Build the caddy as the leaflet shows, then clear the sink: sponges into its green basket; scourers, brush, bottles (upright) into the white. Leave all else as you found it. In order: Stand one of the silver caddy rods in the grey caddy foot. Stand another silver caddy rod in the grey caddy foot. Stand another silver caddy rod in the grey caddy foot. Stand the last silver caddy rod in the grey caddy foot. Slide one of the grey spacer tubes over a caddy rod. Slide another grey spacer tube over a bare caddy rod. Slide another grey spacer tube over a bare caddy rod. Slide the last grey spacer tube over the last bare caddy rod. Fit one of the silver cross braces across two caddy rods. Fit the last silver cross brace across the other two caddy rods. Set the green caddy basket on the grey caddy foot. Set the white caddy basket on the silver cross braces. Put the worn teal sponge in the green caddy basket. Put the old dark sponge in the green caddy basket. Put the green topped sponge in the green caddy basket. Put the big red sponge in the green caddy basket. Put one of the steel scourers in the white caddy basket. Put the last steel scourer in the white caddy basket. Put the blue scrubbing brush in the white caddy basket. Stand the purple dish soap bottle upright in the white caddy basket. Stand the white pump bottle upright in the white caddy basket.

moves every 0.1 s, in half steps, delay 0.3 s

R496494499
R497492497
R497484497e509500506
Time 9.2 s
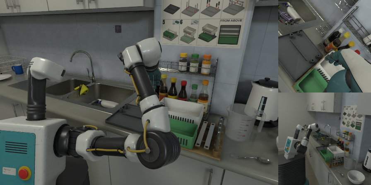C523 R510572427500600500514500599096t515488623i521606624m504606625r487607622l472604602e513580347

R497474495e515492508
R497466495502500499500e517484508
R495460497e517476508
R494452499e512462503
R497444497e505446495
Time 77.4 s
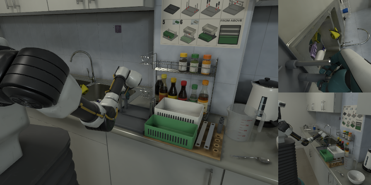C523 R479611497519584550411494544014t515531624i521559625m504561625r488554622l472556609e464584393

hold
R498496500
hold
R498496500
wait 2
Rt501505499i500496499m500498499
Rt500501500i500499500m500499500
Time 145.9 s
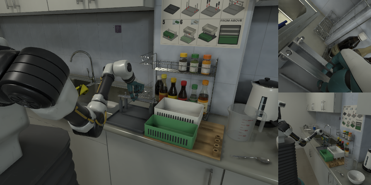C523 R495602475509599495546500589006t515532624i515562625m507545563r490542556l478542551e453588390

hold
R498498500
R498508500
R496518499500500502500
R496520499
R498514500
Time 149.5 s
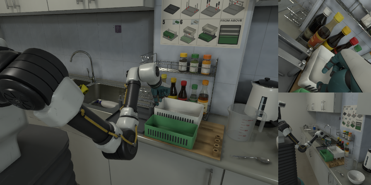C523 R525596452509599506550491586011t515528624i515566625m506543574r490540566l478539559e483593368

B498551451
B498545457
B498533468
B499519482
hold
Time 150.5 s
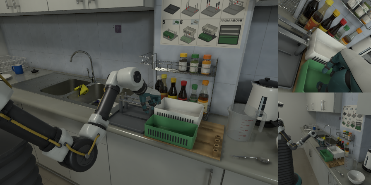C523 R513596430510599503568490572011t515528624i515566625m506543574r490540566l478539559e453593357

hold
hold
R499498498
hold
R496496499
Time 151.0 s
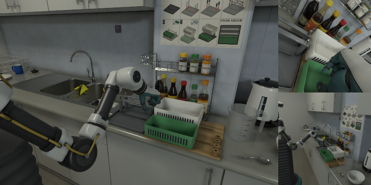C523 R513595431511599504568490573011t515528624i515566625m506543574r490540566l478539559e452593357

Rt500496501i500505501m500500503r500500501
Rt500485502i500517502m499504520r500496510l501499504
R498496500t500471502i501529501m498525543r498509538l502498522
Rt500467499i504532498m497549546r496541553l498520545
Rt500474496i504521497m498557529r497560544l491554542
Ri505511498m500535509r498550519l492564520
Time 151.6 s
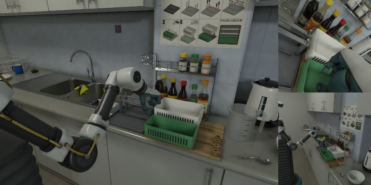C523 R513595431511599504568490573019t515524625i515572627m506543580r490539568l479539560e452593357

Ri503504499m501520500r501527502l495543500
Rr501516498l500519493
Rr501510498l500507496
hold
hold
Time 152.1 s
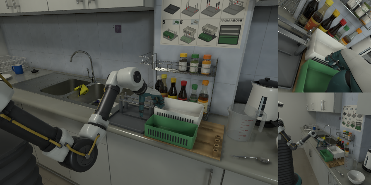C523 R513595431511599504568490573096t515489623i521605625m504601626r487597623l472598606e452593357

hold
Rl501499500
hold
R501496496500498500500t500515502i500492501m500492500r500491500l501494503
R515496489495488503500t500519502i500488501m500488500r500488500l500489506
R531496481490478506500t500517501i500487500m500488500r500488500l500479507
R542496471490470508500t500512500i500489500m500488500r500488500l500477504
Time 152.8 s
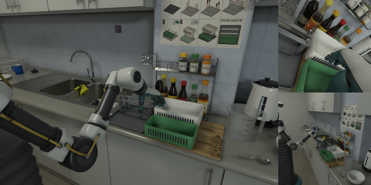C523 R513595431511599504568490573096t515489623i521605624m504606625r488607622l472603602e452593357

R546496464492466508500t500512500i500488500m500488500r500488500l500492501
R547502458494462507500t500513500i500488500m500488500r500488500l500490500
R544512455497464505500t500512500i500488500m500488500r500488500l500495500
R542526453502470507500i500488500m500488500r500488500l500495500
R539536456506476508500t500502500i500495500m500489500r500493500l500497500
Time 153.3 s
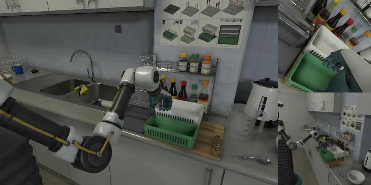C523 R523596424505600497548500587057t515513624i521584626m504586625r488586622l472581609e465586349

R524538471505486503500t500502500i500495500m500495500r500495500
R509530488t501500500i500498500m499500500r500497500
R499516498t501506499i500495499m500500499
Rt500501500i500499500m500499500
R496496499500500500500t500505499i500497499m500497499
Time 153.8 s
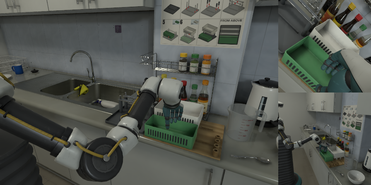C523 R532605414500600500528500596034t515522624i521572625m504571625r488573622l472573609e475577334

Rt500498500i500501500m500499500
Ri500501500
R496500499
R494514501
R492526500500502502500
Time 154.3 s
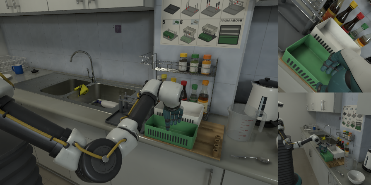C523 R533606413500600500528500596029t515525624i521569625m504570625r488571622l472573609e475578333

R494530499
R496528499
R496526501
R496520501
R496510499
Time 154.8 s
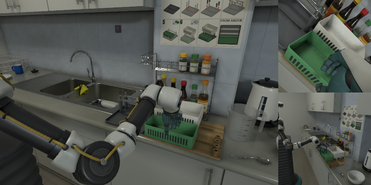C523 R532612413499600500529500596031t515524624i521570625m504571625r488571622l472573609e473580333

hold
hold
Rt500501500i500499500m500499500r500498500l500498500
Rt500503500i500496500m500496500r500495500l500495500
R498496500
Rt500503500i500496500m500496500r500495500l500495500
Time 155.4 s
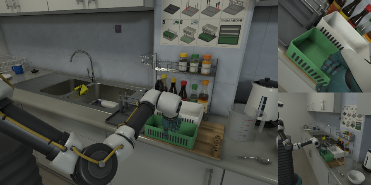C523 R531616414499600500529500596031t515524624i521570625m504571625r488571622l472573609e472582333

Rt500503500i500496500m500496500r500495500l501494500
Ri500496500m500496500r500495500l501494500
Rt500503500i500496500m500496500r500495500l500494500
Rt499503500i500496500m500496500r500495500l500494500
Rt499503500i500496500m500496500r500495500l500494500
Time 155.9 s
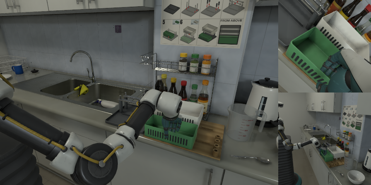C523 R532616414499600500529500596022t516528624i521564625m504565625r488563622l472564609e472582333

Rt500503500i500496500m500496500r500495500l500494500
Rt500504500i500496500m500496500r500495500l500495500
Ri500496500m500496500r500495500
Rt500504500i500495500m500496500r500496500
Rt500504500i500495500m500496500
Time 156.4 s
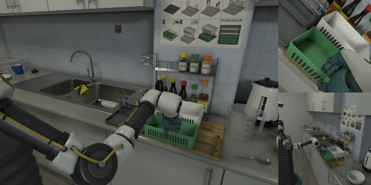C523 R532616414499600500529500596011t515532624i521558625m504559625r488556622l472555610e472582333

Rt500504500i500501500m500496500
Rt500504500m500496500
Rt501509497i499493498m500499499r500497500l500497500
Rt503523490i499484494m500496497
Rt505534481i498478490m501492495
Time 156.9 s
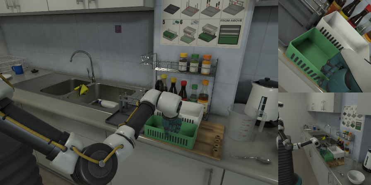C523 R532616414499600500529500596002t515537624i521555626m504552625r488551622l472553610e472582333

R497492495507498498500t505534481i498478489m501491495
R496486491518498494500t504534481i497477489m501490495r501494497l500499500
R497478489525498492500r501493496
R495474486525498492500
R495474488524498493500
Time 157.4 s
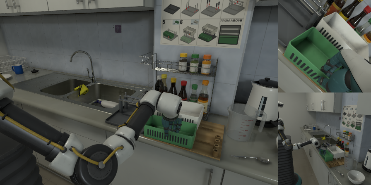C523 R532616413501600503528497596000t516541623i522553626m505552624r488550622l472550610e472581332

R494474490522498495500i498475488r501496498
R486466499514498495500
R473454508
R449462523
R424486535t502532482i499475487m499491495
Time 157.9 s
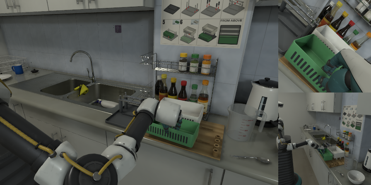C523 R531610411507597524526475593000t517541623i521554626m506551624r488547621l472549610e475574314

R410504540
R406508541502502500500
R404504539502504499500
R407498535502504499500
R412492532502504500500
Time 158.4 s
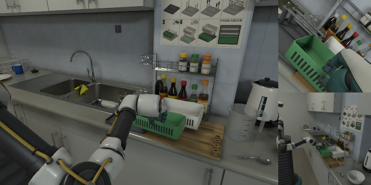C523 R514606419507597525525474593000t516541623i520554626m505551624r488547621l472549610e471579313

R419490530500506500500
R427488532
R430490537
R441498550500498502500
R452510564500492502500
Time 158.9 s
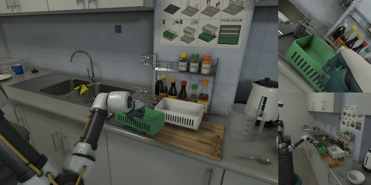C523 R491605428509596526530473591000t516541623i520554626m505551624r488547621l472549610e451598326

R467520562498492500500t501532482i498474486
R481528543500494498500
R492522523
hold
R498496500500500500500
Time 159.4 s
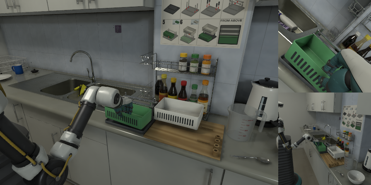C523 R478609442507597525526474593000t516541623i521554626m505551624r488547621l472549610e430605349

hold
hold
hold
hold
R502502509502498499500
R506510516503496497500t501531483
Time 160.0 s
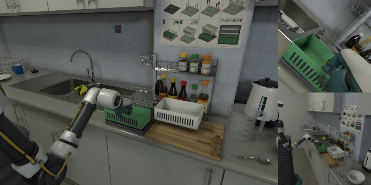C523 R478611444507597525525474593000t516541623i522553626m505551624r488548621l472549610e428605351

R505514514
R502516507
R500516502
R498514500
R496506499
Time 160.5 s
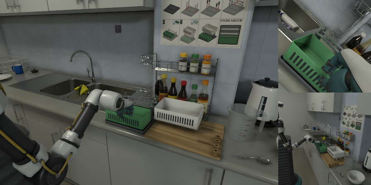C523 R480614446508596526523473593000t516541623i522553626m505551624r488548621l472549610e429605352

hold
hold
R498498500t499524489i498480491m500494497r501496498
Rt499509497i499493498m500498499r500499499
Rt500499500i501501500m500501500r500501500l500501500
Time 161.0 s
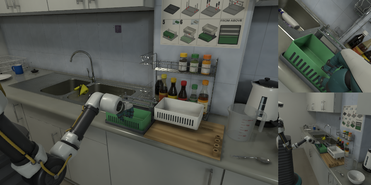C523 R480617446508596526523473593000t516541623i522553626m505551624r488548621l472549610e428605351

Rt501497500i501503500m500503500r500503500l500504500
Rt500495499i501506500m500505499r500505500l500505500
Rt499483500i500517499m500516500r500523501l499522500
Rt499483501r500520501l500517500
Rt499489501i499510499m499512501r500514500
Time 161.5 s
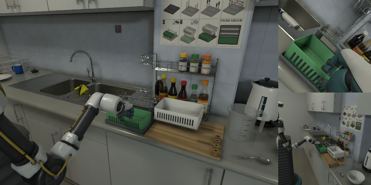C523 R480617446508596526523473593002t517538623i522556626m505553625r488550621l472551610e428605351

Rt499497501i499502500r500504499l501506499
hold
R498492500i500499500
R498470500
R504448501
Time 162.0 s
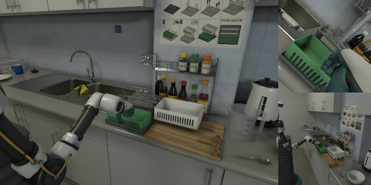C523 R480617446508596526523473593033t515523624i521571626m504570625r487570622l472571609e428605351

R528444513496498501500
R559452527489498502500
R588460529485500505500
R607460524482500506500
R611462510480504507500
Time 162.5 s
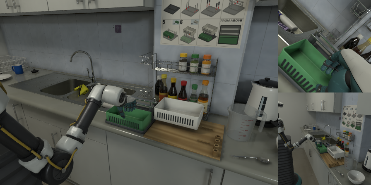C523 R484608448507597524523475594032t515523624i521570625m504570625r487571621l472573609e433603355

R610462498480506506500
R604468486483504502500
R599474481485504501500
R594482475489504502500
R593484471494502501500
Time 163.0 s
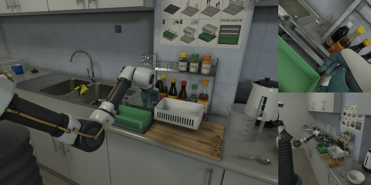C523 R513599451502600507526493596032t515523624i521570625m504570625r487571621l472573609e456585369

R588486468498502500500
R580488466
R554502474502502499500
R527514484
R506514493
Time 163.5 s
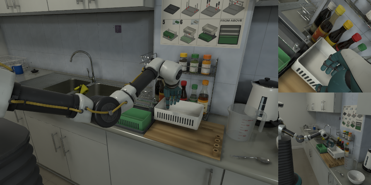C523 R539596443500600499528501596032t515523624i521570625m504570625r487571621l472573609e470566374

hold
hold
hold
hold
hold
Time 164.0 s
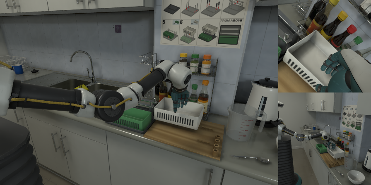C523 R545598441500600500529500596032t515523624i521570625m504570625r487571621l472573609e474560374

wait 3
R494508499
R494522499
R494530499
R496528499
R496526499500500500500
R494520499
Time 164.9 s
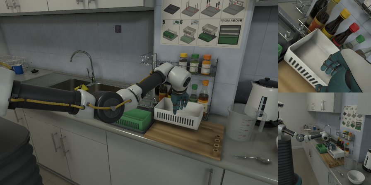C523 R545602441500600500529500596032t515523624i521570625m504570625r487571621l472573609e473561373

R494510499
hold
R496496499
hold
hold
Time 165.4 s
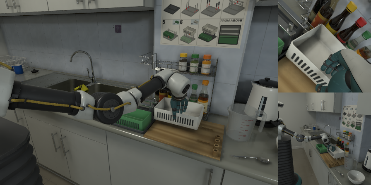C523 R545608441500600500529500596032t515523624i521570625m504570625r487571621l472573609e473563374

Rt500506500i500495500m500495500r500495500l500495500
hold
Ri500495500m500495500r500495500l500495500
Rt500505500i500494500m500495500r500495500l501495500
Rt500504500i500495500m500495500r500495500l501495500
Rt500504500i500494500m500495500r500495500l500495500
